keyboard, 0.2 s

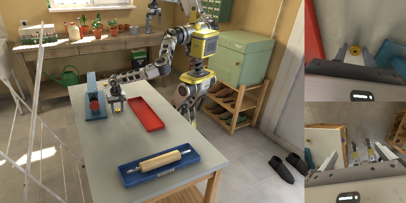R 14 308 1773, 0 100 0, 77 0 64, 110. L -218 705 1074, 0 100 0, -95 0 -33, 46. Base. Camera 720, 0 51 86, 100 0 0

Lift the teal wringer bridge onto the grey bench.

L> r12
